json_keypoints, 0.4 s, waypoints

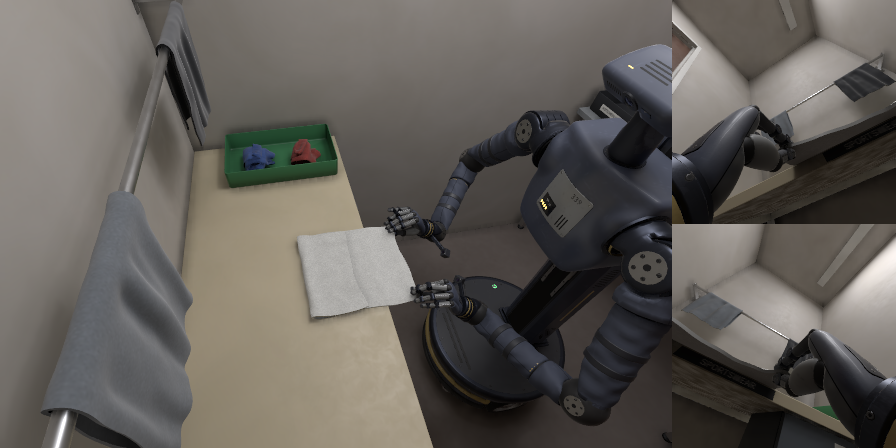R 474 -154 807, 98 20 3, -3 0 100, 1, tips 16 35 125, 21 50 126, 8 51 126, -12 47 121, -28 88 110. L 461 63 807, 99 -10 3, 3 0 -100, 0, tips 16 -35 125, 21 -49 125, 9 -51 127, -13 -47 121, -28 -49 110. Base. Camera 741 494 1636, -10 -64 -76, -99 14 0
{"right": {"points": [356.7, -178.4, 803.2, 474.5, -154.3, 796.3, 473.9, -154.4, 817.1], "thumb": [16.0, 35.0, 124.8], "index": [21.3, 50.4, 125.7], "middle": [8.2, 51.3, 125.9], "ring": [-12.4, 46.7, 121.1], "little": [-28.1, 88.4, 109.5]}, "left": {"points": [341.5, 75.8, 804.2, 461.1, 63.4, 797.2, 460.5, 63.3, 817.4], "thumb": [16.5, -35.2, 125.1], "index": [21.2, -49.2, 125.3], "middle": [8.7, -51.4, 126.5], "ring": [-12.8, -47.1, 121.4], "little": [-28.0, -48.7, 109.5]}, "base": [0.0, 0.0, 0.000]}

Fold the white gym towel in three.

{"right": {"points": [344.8, -179.1, 835.0, 461.0, -154.0, 815.7, 462.6, -153.9, 835.6], "thumb": [19.6, 72.1, 106.1], "index": [18.9, 28.7, 114.7], "middle": [5.3, 39.8, 119.8], "ring": [-12.5, 46.8, 121.2], "little": [-27.6, 88.2, 109.8]}, "left": {"points": [330.3, 76.7, 834.3, 448.5, 63.3, 815.5, 450.0, 63.3, 835.4], "thumb": [20.4, -73.4, 105.2], "index": [18.9, -29.7, 115.6], "middle": [4.8, -38.2, 119.1], "ring": [-12.7, -47.4, 121.1], "little": [-27.9, -48.7, 109.5]}, "base": [-0.6, 0.0, 0.000]}
